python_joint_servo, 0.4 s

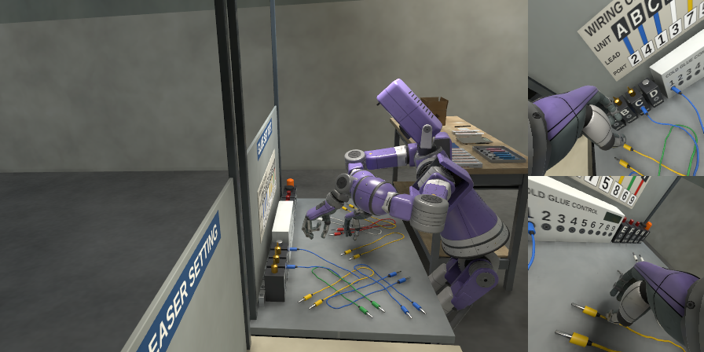R joints 109 -2 -108 112 65 -111 163, 364 48 77, 3 3 -100, 69 -73 0, 26, tips 15 26 124, 24 67 125, 6 67 125, -10 40 66. L joints 149 86 -119 124 66 -69 52, 460 353 224, 0 0 -100, -99 -17 0, 26, tips 15 -26 124, 23 -67 126, 6 -67 125, -10 -41 66. Torso joints 441. Base. Camera 231 1660 899, 29 -90 -32, -96 -29 -5
right.servo_j([1.904, -0.032, -1.876, 1.949, 1.129, -1.939, 2.836])
right.gripper.move(0.026)
right.move_thumb(0.015, 0.026, 0.124)
right.move_index(0.024, 0.067, 0.125)
right.move_middle(0.006, 0.067, 0.125)
right.move_ring(-0.010, 0.040, 0.066)
left.servo_j([2.596, 1.499, -2.069, 2.165, 1.156, -1.200, 0.913])
left.gripper.move(0.026)
left.move_thumb(0.015, -0.026, 0.124)
left.move_index(0.023, -0.067, 0.126)
left.move_middle(0.006, -0.067, 0.125)
left.move_ring(-0.010, -0.041, 0.066)
torso.move(0.441)
base.move(0.000, 0.000, 0.000)

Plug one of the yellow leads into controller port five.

right.servo_j([1.776, -0.028, -1.859, 1.909, 1.003, -1.984, 2.798])
right.move_ring(-0.010, 0.040, 0.067)
left.servo_j([2.589, 1.497, -2.073, 2.165, 1.147, -1.192, 0.920])
left.move_ring(-0.010, -0.040, 0.065)
torso.move(0.443)
